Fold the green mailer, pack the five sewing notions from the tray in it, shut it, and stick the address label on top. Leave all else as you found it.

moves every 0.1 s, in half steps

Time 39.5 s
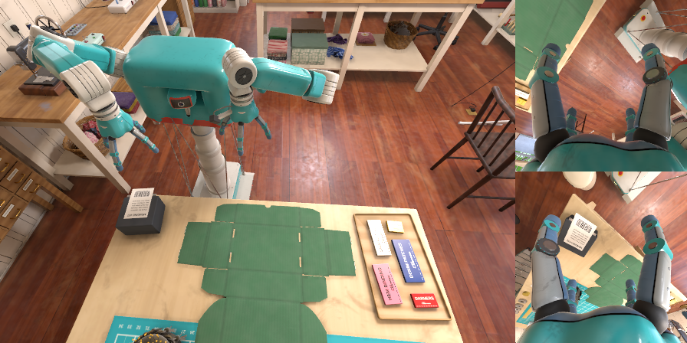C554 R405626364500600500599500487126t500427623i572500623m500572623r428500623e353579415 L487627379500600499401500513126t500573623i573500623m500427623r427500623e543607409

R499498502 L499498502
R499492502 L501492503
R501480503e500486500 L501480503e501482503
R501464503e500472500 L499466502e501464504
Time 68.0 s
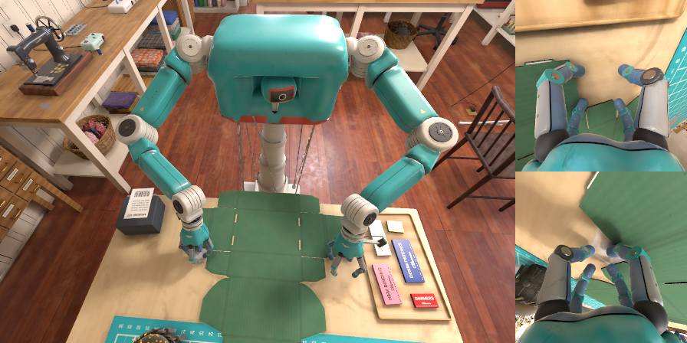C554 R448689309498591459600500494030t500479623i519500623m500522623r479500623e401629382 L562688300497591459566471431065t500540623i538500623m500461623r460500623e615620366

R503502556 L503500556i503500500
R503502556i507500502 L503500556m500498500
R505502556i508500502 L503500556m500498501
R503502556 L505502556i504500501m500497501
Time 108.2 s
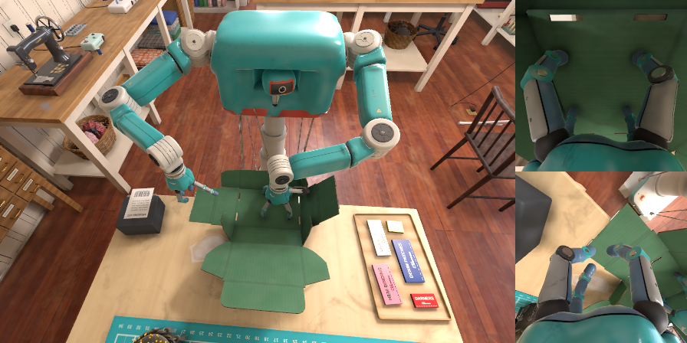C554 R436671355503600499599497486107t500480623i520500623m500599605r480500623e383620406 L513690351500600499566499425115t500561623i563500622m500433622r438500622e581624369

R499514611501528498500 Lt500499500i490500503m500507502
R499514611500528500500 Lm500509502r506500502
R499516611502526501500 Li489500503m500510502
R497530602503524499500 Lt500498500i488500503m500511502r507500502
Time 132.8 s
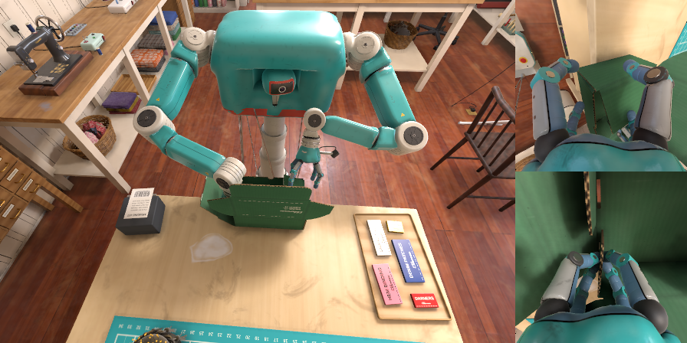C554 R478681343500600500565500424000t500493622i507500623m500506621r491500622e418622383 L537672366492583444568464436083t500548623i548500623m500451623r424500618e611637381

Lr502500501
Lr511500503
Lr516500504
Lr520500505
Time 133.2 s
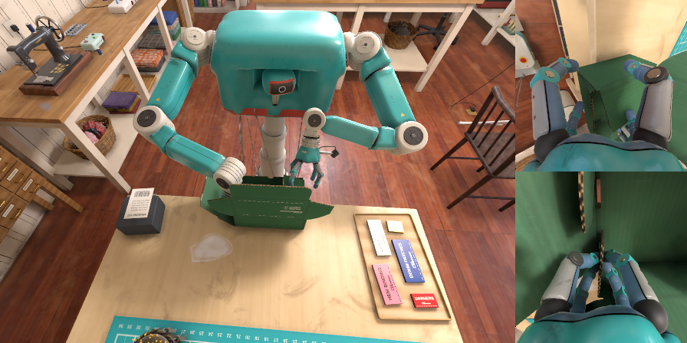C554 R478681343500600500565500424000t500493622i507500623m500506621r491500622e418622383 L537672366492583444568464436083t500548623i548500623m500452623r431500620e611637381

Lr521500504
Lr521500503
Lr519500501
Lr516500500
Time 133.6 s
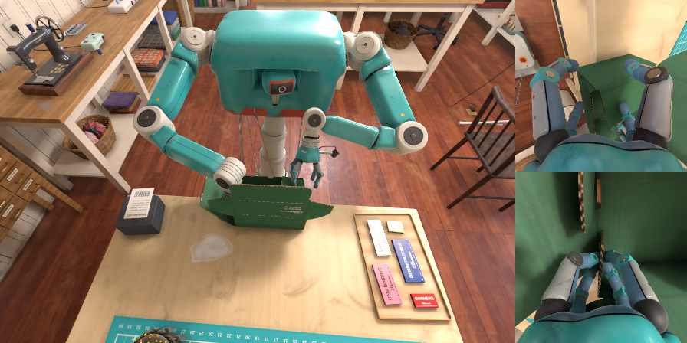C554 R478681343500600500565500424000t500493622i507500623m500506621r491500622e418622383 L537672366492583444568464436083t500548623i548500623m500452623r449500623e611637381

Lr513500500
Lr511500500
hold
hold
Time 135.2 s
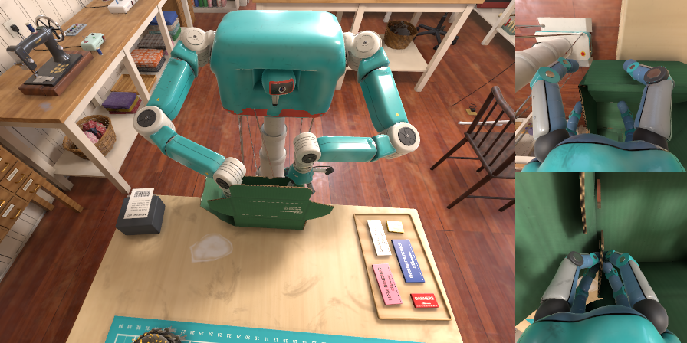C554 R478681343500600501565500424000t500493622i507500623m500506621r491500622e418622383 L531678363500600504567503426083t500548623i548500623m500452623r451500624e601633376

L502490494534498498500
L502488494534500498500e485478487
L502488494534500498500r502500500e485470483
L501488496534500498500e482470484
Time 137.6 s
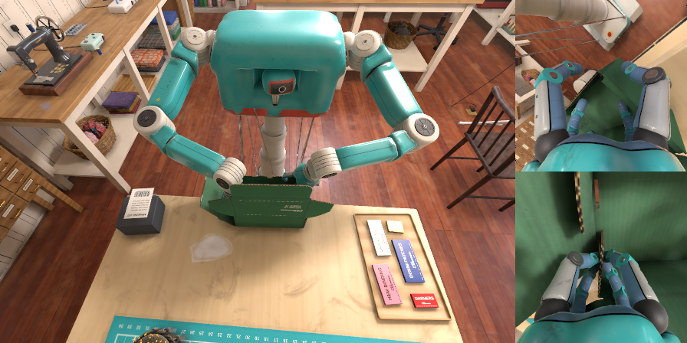C554 R478681343500600501565500424000t500493622i507500623m500506621r491500622e418622383 L530675365478593529596526489071t500544624i541500623m500459623r450500624e609625375

L498504499472494476500t500497499r492500499
L498504499472494476500r497500499
L498504499471496478500r501500500
L497502495474496481500r504500500e476496490
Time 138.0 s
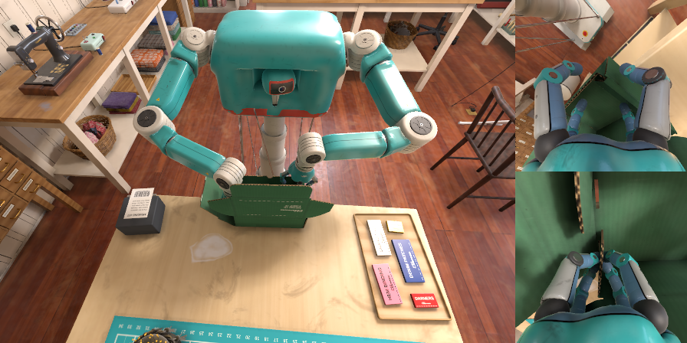C554 R478681343501600501565500424000t500493622i507500623m500506621r491500622e418622383 L530676365493599508599507489070t500542623i542500623m500459623r447500623e605621372

L499502491480496485500r506500500e474530502
L499502485487498489500r507500500e479542508
L500500481r507500500e488524505
L501500484r506500500
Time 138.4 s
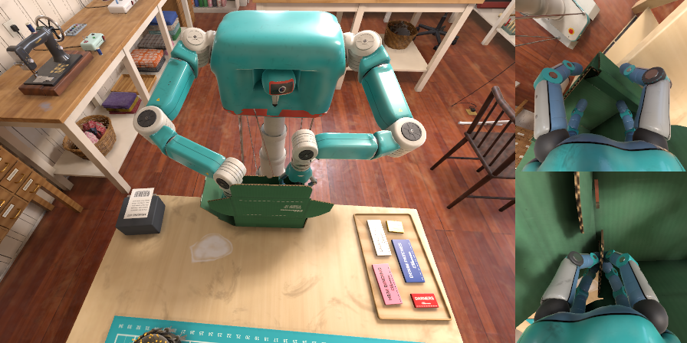C554 R478681343501600501565500424000t500493622i507500623m500506621r491500622e418622382 L529676362500600499599500490070t500542623i542500623m500459623r457500623e600626372

hold
Lr502500500
Lr501500501
Li498500500
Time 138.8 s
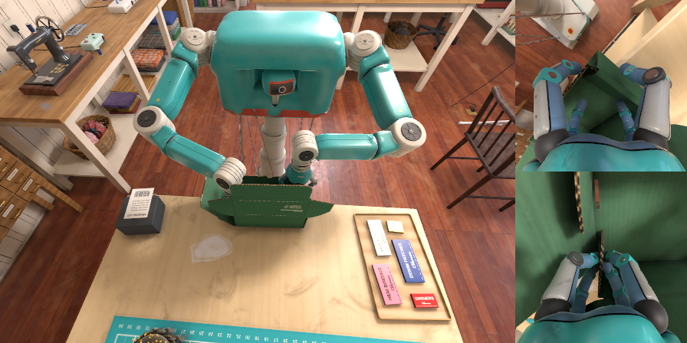C554 R478681343501600501565500424000t500493622i507500623m500506621r491500622e418622382 L529676361500600499599500490070t500542623i543500623m500459623r458500623e600626372

L503502499502498501500
L502510501
L501514503502496501500
L501516504i497500500
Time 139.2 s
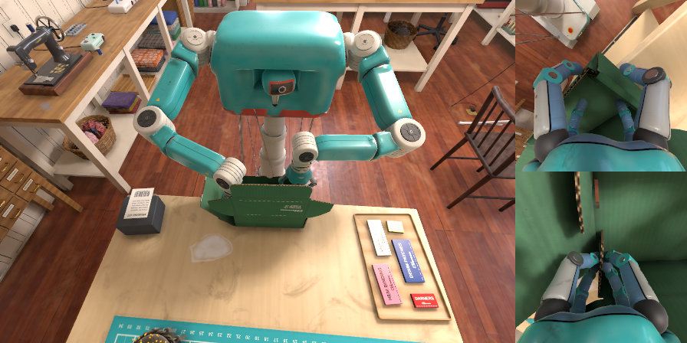C554 R478681343501600501565500424000t500493622i507500623m500506621r491500622e418622382 L530678361499600499600501492070t500542623i542500623m500459623r458500623e601627373

L503512503i499500500
hold
L502502501i501500500
hold
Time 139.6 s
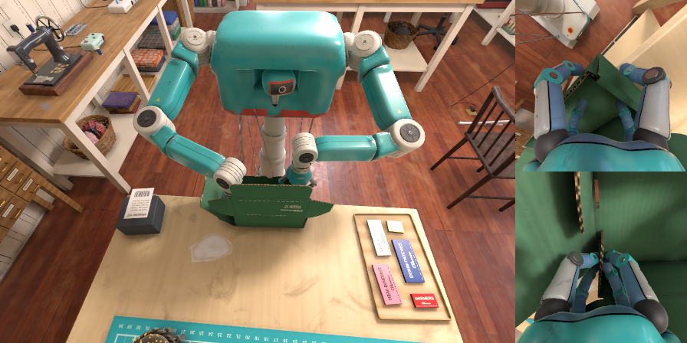C554 R478681343501600501565500424000t500493622i507500623m500506621r491500622e418622382 L530679362499600499600501492070t500542623i541500623m500459623r458500623e601628373

Li499500500m500501500r502500500
L502502501t500491501i490500500m500509500r510500500
L503502503t500488501i488500500m500512500r512500500
L505500504t500488500i489500500m500512500r512500500
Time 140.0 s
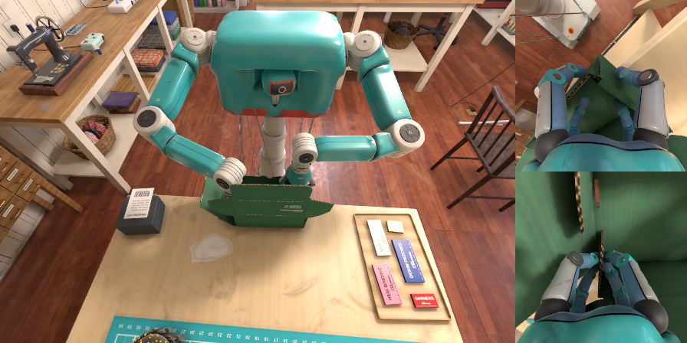C554 R478681343501600501565500424000t500493622i507500623m500506621r491500622e418622382 L530680362499600500600501491053t500533624i536500624m500466623r464500624e601628373

L506500502t500498498i494500498m500505498r506500498
L506500502t500489495i478500492m500518493r520500493
L506500502t500478489i463500481m500531482r535500482
L506500502t500472485i459500475m500535477r538500477
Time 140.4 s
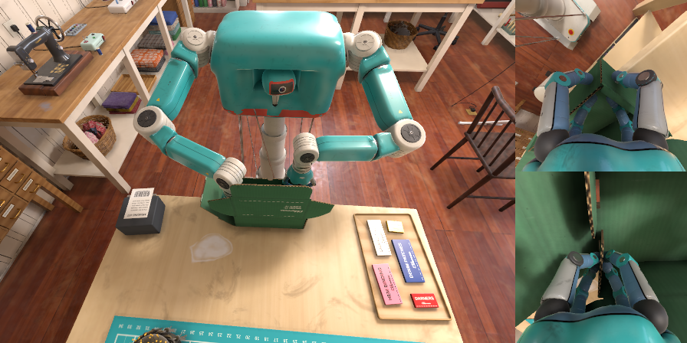C554 R478681343500600501565500424000t500493622i507500623m500506621r491500622e418622382 L531680363500600500600500492024t500527621i522500619m500489614r487500615e602629374

L501498503500498500500i470500482m500523485r522500487
L498496499t500475488i475501486m500510497r513500495
L496494499t500481493i485501494m500503502r505500502
L496494499t500487497i492501499m500497505r500500504
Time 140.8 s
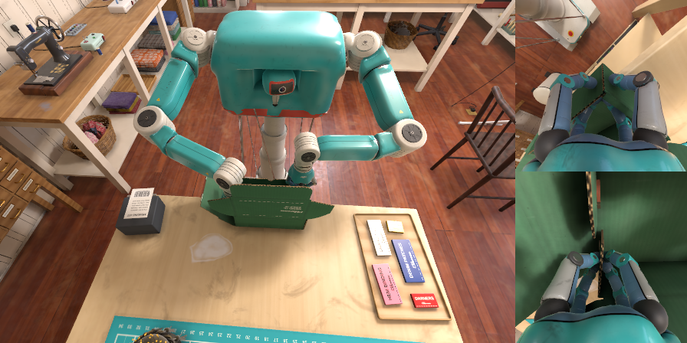C554 R478681343500600501565500424000t500493622i507500623m500506621r491500622e418622383 L532681364500600500600500492014t500523620i517500618m500495613r493500614e603629374

L496496499t500492498i498502501m500493505r496500503
L497498501t500495499i502502501m500489505r491500505e501508504
L499500502t500498500i506502503m500488505r488500506e500512506
L501500504t500499500i507502502m500489504r486500506e501510504
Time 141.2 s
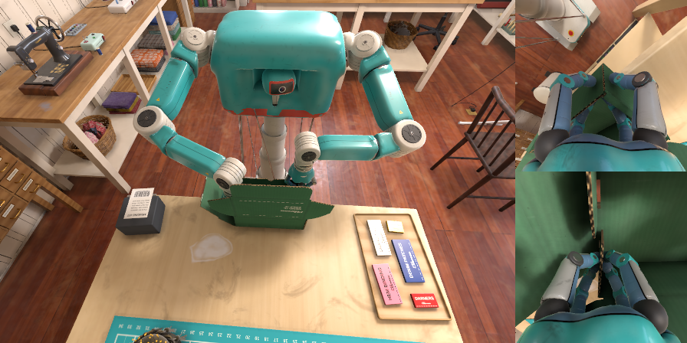C554 R478681343501600501565500424000t500493622i507500623m500506621r491500622e418622383 L532681365500600500600500493026t500525622i520500621m500485619r488500617e603630375

Lt500501500i503500501m500491503r487500505e503508503
L502500501t500501500i502500500m500493502r489500504
L503500499t500498500i499500500m500497501r493500503
Lt500498501i500500501
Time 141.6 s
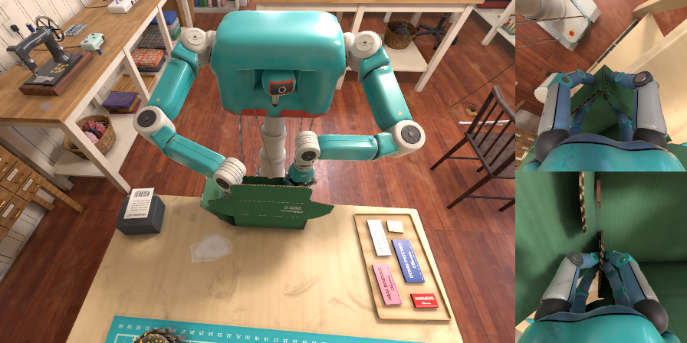C554 R478681343501600501565500424000t500493622i507500623m500506621r491500622e418622382 L532681365500600500600500492034t500525622i523500622m500478621r480500620e603631375

Lm500499501r495500502
Lt500499500i501500500
L506498495505508504500i501500500m500499501
L511498491512520508500t500500499m500499501r495500503
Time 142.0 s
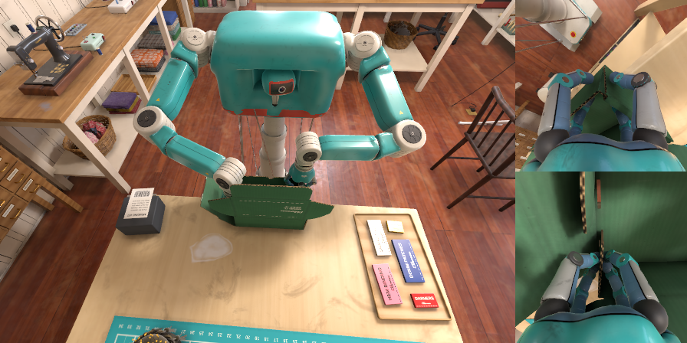C554 R478681343501600501565500424000t500493622i507500623m500506621r491500622e418622382 L533681365498600502599502488035t500525623i523500622m500476622r479500621e604631375

L514500488517528512500
L514500488519532512500t500503500i504500501m500497500r494500502
L514500490520532510500t500504501i505500501m500496500r494500501
L513500492522530511500t500503501r493500501
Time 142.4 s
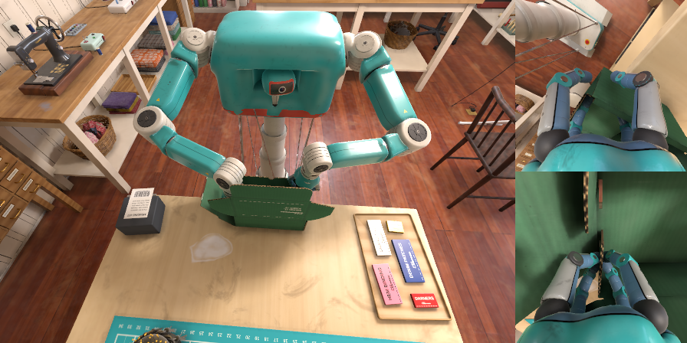C554 R478681343501600501565500424000t500493622i507500623m500506621r491500622e418622382 L535681364492599515594512469039t500527623i526500623m500474623r476500622e607630376

R501498498500500500500 L497498501494490498500m500497500r493500501
hold
Lm500498501r496500501
Lm500498501
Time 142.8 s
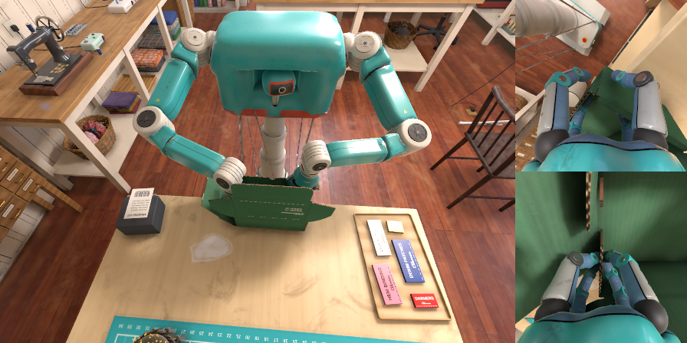C554 R479681342501600500565499424000t500493622i507500623m500506622r491500622e418622382 L535681364493599512596510473043t500528623i528500623m500472623r470500623e607630376

hold
L502498501502504501500r499500501
L504498499508510502500
L508498501513516504500
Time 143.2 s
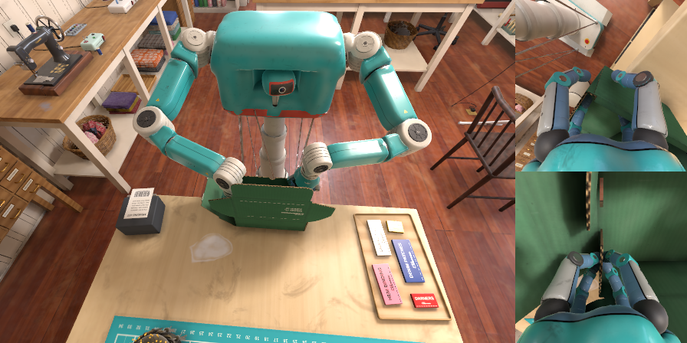C554 R479681342501600500566499424000t500493622i507500623m500506622r491500622e418622382 L535681363492598516594513469044t500529623i528500623m500471624r470500624e608630376

L510498501515520505500r500500501
L509500499513524504500r501500500
L508500496511528504500
L506500494510534503500
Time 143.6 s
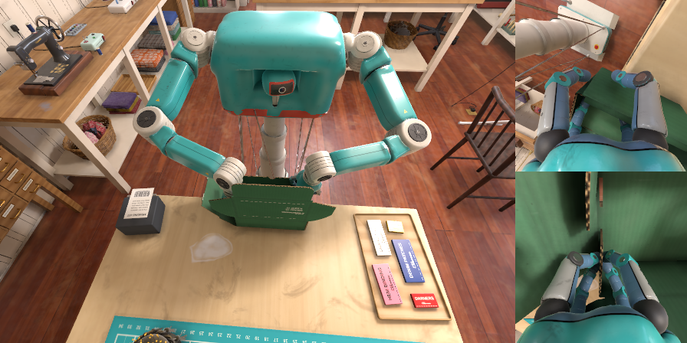C554 R479681342501600500566499425000t500493622i506500623m500506622r491500622e418622382 L536681362493596527586520454045t500529623i528500623m500470624r471500624e607630376

L503500490508538501500m500501500
L502500488498536499500
L502500482482528498500r500500499
L500500473468520500500
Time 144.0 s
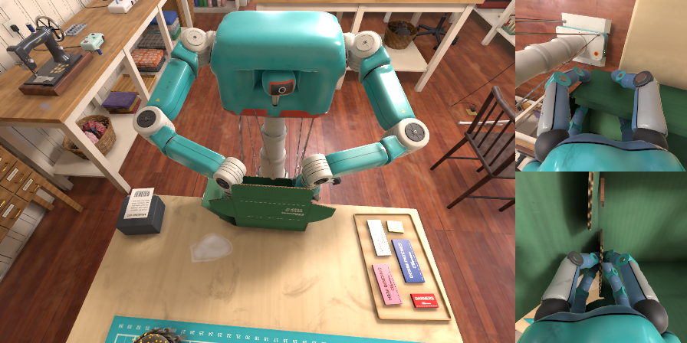C554 R479681342501600500566499425000t500493622i507500623m500506622r491500622e418622382 L537682359499598521573515434044t500529623i528500623m500471623r471500623e604628374

L499500470460514500500
L499500470456510501500
L500502473456508501500
L500502473456506501500
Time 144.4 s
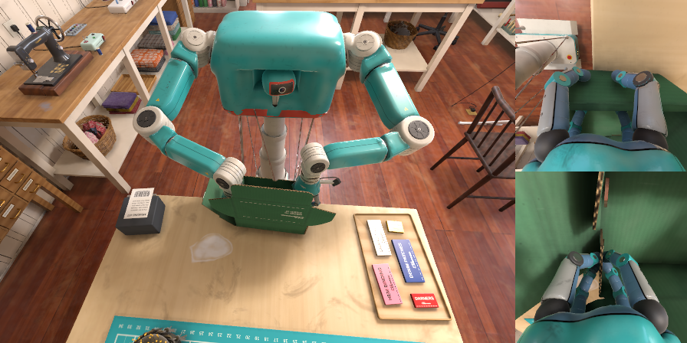C554 R479681342501600500566499424000t500493622i507500623m500506622r491500622e418622382 L537682351499599489568493427044t500529623i529500623m500471623r471500623e606626374

L502504475456502501500r501500500
L501504477455502503500
L500506479455502503500
L500506479455500503500m500501499
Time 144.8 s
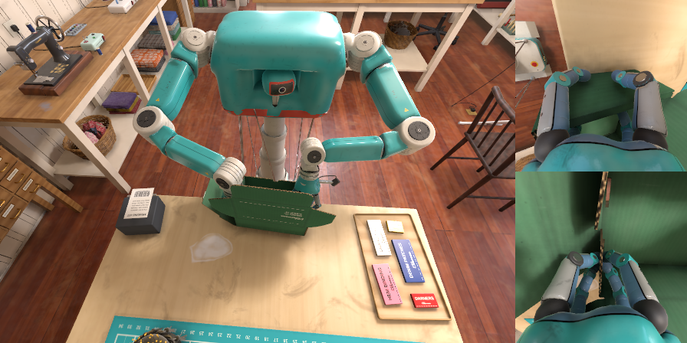C554 R479681342501600500566499424000t500493622i507500623m500506622r491500622e418622382 L537684345498590457568469433045t500529623i529500623m500470624r471500623e608627375

L498506479455500503500m500502499
L500504481463500503500
L501500490479500502500m500503499
hold
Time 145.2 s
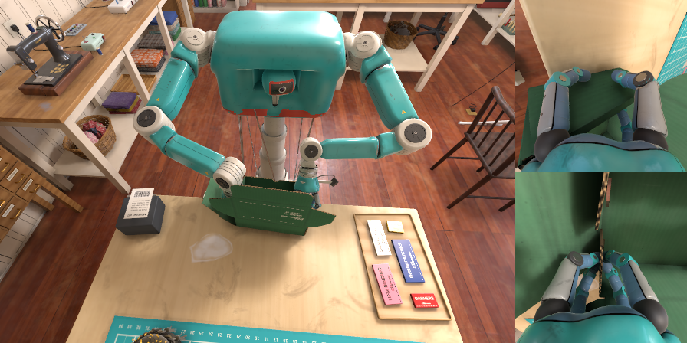C554 R479681342501600500566499424000t500493622i507500623m500506622r491500622e418622382 L536683342497579439568457441045t500529623i529500623m500470623r472500623e609631377

hold
hold
R502506501 L501498498500500500500m500503500
R504508501 L501492498500502500500
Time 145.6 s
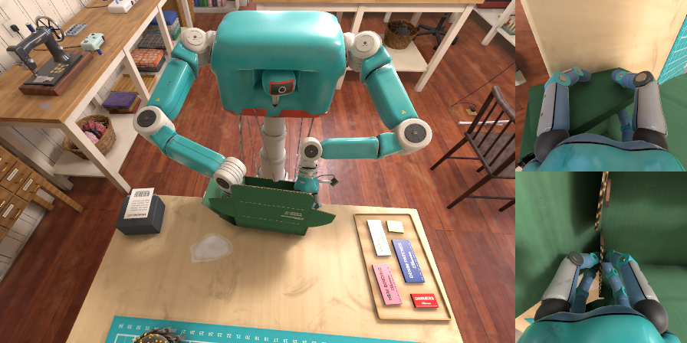C554 R479681343501600500565499424000t500493622i507500623m500506622r491500622e418622382 L536683342497580440568458440044t500529623i529500623m500471623r472500623e609630377

R506510502 L502492488505504497500
R506512502 L503496478509504497500
R504512501 L502500473512506495500
R502512501 L502502473514506496500
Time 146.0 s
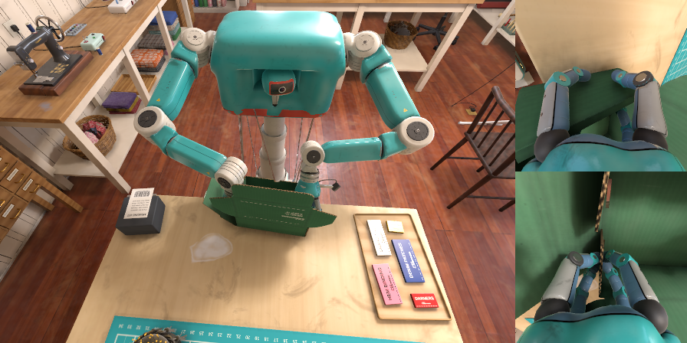C554 R479681343501600500565499424000t500493622i507500623m500506622r491500622e418622382 L536683338497584446564461434043t500529623i529500623m500471623r472500623e609628376

L503502471514506496500
L502502473514506496500m500503499
L501500484
hold
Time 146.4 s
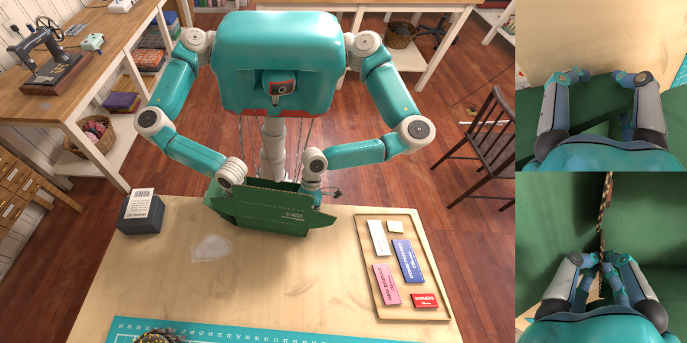C554 R479681343501600499565499424000t500493622i507500623m500506622r491500622e418622382 L537684335497588453561465429043t500529623i529500623m500472623r472500623e607626374

hold
L503498499500502500500t500495500i496500500m500501500r503500500
L503498497i495500500m500500501r504500500
L503500497500502500500t500494500i495500500m500499500r504500500
L503500497500502500500t500494500i495500500m500501500r504500501e503492499
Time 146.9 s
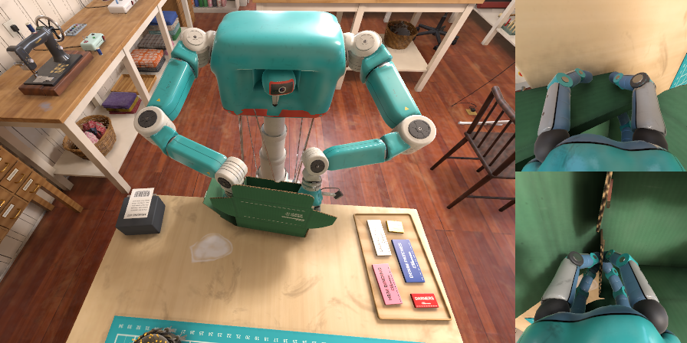C554 R479681342501600499565499424000t500493622i507500623m500506622r491500622e418622382 L537684334497588453561465429040t500524623i526500623m500471624r474500623e608626374

L503500497t500495500i495500500m500501500r504500501
Lt500494500i495500500m500501500r499500500
Lt500494500i495500500
Lt500494500i494500500
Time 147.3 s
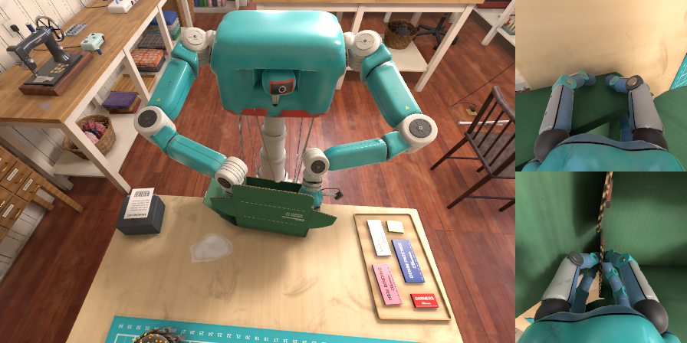C554 R479681342501600499565499424000t500493622i507500623m500506622r491500622e419622382 L537684334496588453560465428032t500517623i520500623m500471624r475500623e608625374

Lt500494500i494500500
Lt500499500i494500500
Li494500499
Lt500501499i494500500
Lt500495498i496500498m500505499r504500499
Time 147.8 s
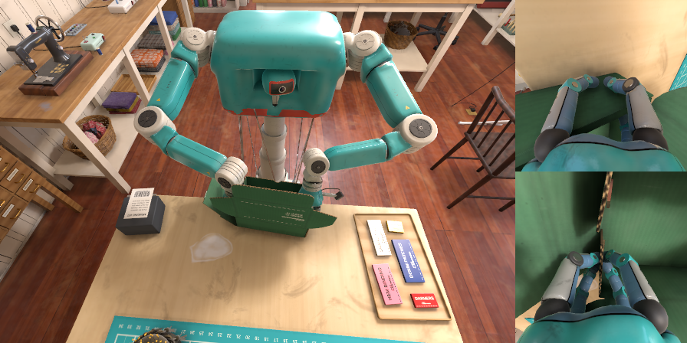C554 R479681342501600499565499424000t500493622i507500623m500506622r491500622e419622382 L537684334496588453560465428030t500515624i513500624m500471624r474500623e608625374

Lt500491497i491500495m500510497r509500497
Lt500491497i490500494m500511497r510500497
Lm500509497
Lt500494497i491500495m500508497r508500497
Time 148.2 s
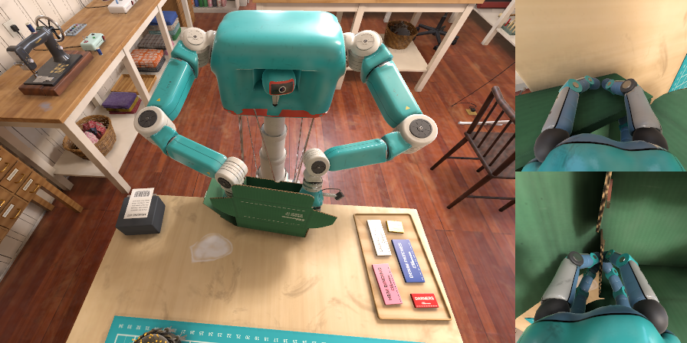C554 R479681342501600499565499424000t500493622i507500623m500506622r491500622e418622382 L537684334496588453560465428022t500511623i511500622m500475622r478500622e608625374

Lt500493496i490500494m500508497r509500496
Lt500492496i489500494m500509497r510500496
Lt500492496
hold
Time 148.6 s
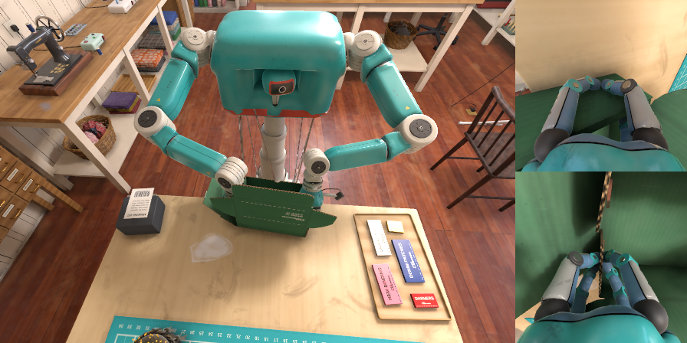C554 R479681342501600499565499424000t500493622i507500623m500506622r491500622e418622382 L538684334496588453560465428020t500510622i510500622m500477622r479500622e608625374

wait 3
L496498501
L496500501
L496504501
L496506501i491501495m501507497r509501496
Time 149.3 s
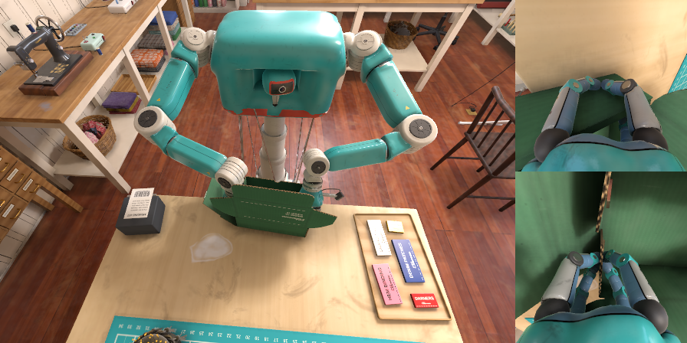C554 R479681342501600499565499424000t500493622i507500623m500506622r491500622e418622382 L538684334496588453560464429019t500510622i510500622m500477622r479500622e608625374

L496508501
L496510501501500498500t500492496i491501496m501507498r509501497
L496512501i492501497m501506498r509501497
L496514501i493501497m501506499r508501497
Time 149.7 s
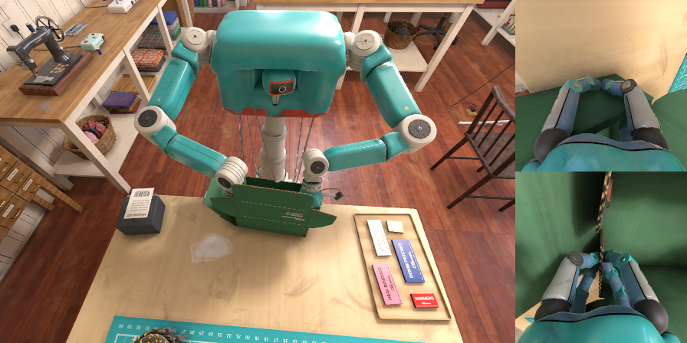C554 R479681342501600499565499424000t500493622i507500623m500506622r491500622e419622382 L537685334497588453560464429018t500509622i510500621m500478621r479500621e608625374

L497516501t500492495i493501496m502506498r508501496
L497518501i493501496m502506498r508501496
L496520501i493502497m502506498r508501497
L496522501i494502498m502505499r508502498
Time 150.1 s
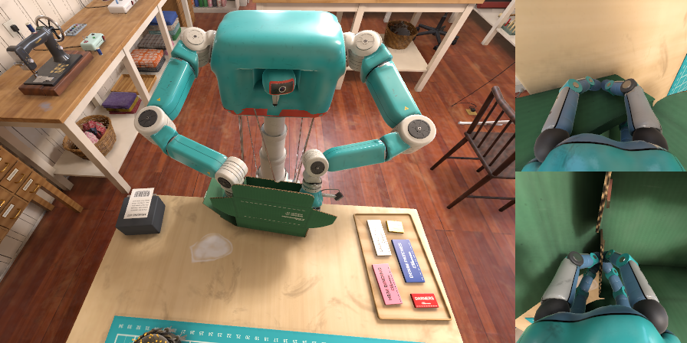C554 R479681342501600499565499424000t500493622i507500623m500506622r491500622e419622382 L537685334497588452560463429017t500509622i509500621m500479621r480500621e608626374

L495522503t500494497i491500496m500507498r508500498
L497522503
L497522503503500497500
L495518503
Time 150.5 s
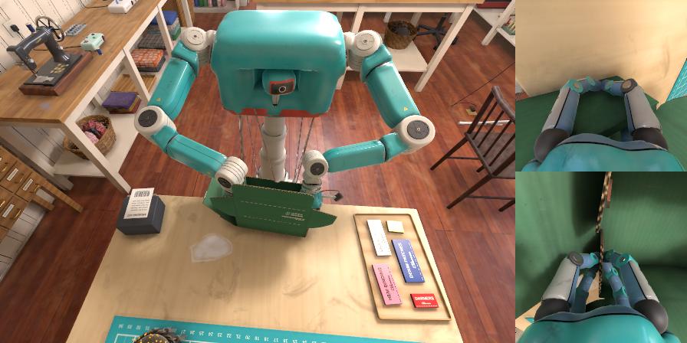C554 R479681342501600499565499424000t500493622i507500623m500506622r491500622e419622382 L538686333497588452560463429015t500509621i508500621m500480620r481500621e607626374

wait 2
L495520503
L495524503
L495528503
L495530503
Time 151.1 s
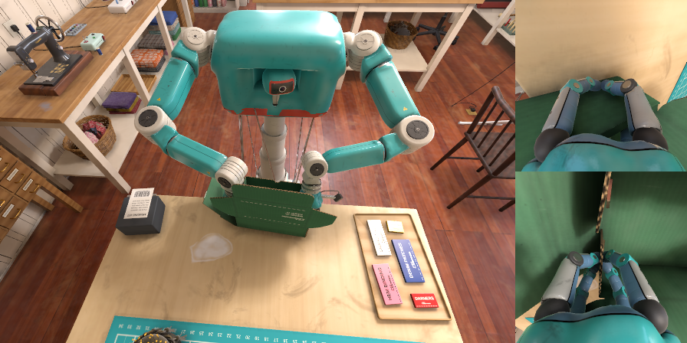C554 R479681342501600499565499424000t500493622i507500623m500506622r491500622e419622382 L538687333498588453560464429015t500509621i508500621m500480620r481500621e607626374

L495530503500500500500
hold
hold
hold
L495530503
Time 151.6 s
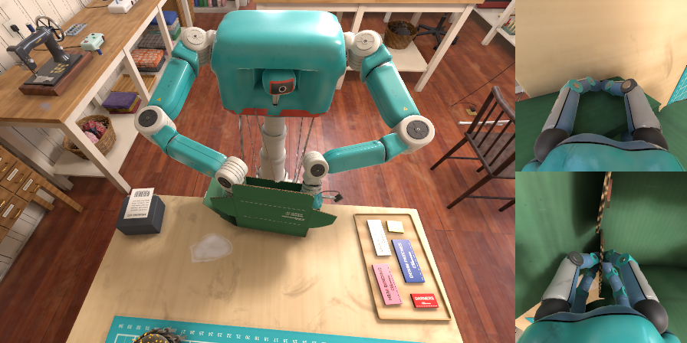C554 R479681342501600499565499424000t500493622i507500623m500506622r491500622e419622382 L538687333497589454560464428014t500509621i508500621m500481620r481500621e607626375

L495532503497498497500
L495534503495498496500i493500497m500503499r505500498
L494534505493496496500t500496498i494500497
L494536505
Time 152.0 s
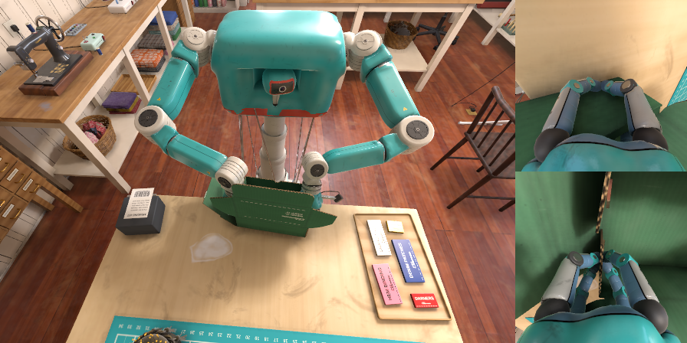C554 R479681343501600499565499424000t500493622i507500623m500506622r491500622e419622382 L538687333498589454559464428013t500508621i507500620m500481620r481500621e607627374

L494538505493496496500m500502499
L494538505491496495500
hold
hold
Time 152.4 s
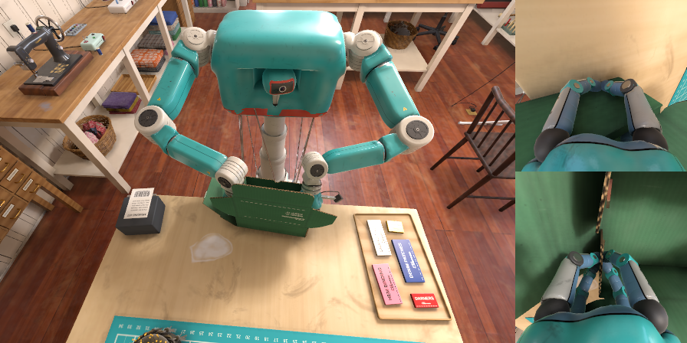C554 R479681343501600499565499424000t500493622i507500623m500506622r491500622e418622382 L538688333498589454559464428013t500508621i507500620m500481620r482500621e607627374

L494528505492494493500
L494520505494492492500
L493512502494492492500
L493504502493492489500
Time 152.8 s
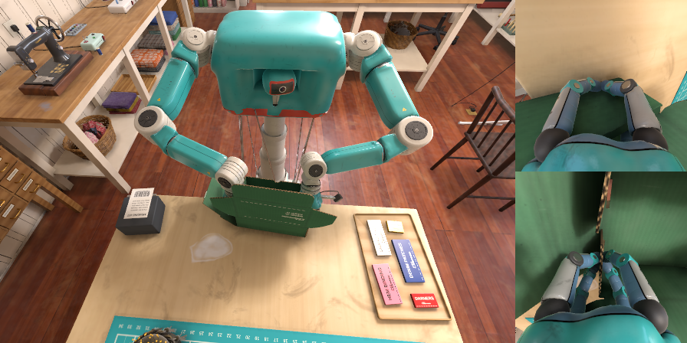C554 R479681342501600499565499424000t500493622i507500623m500506622r491500622e418622382 L538687334501589455559463428014t500508621i507500620m500480620r481500621e606626374

L493504502492490485500
L492504499491486482500
L492510499492488487500
L494514500
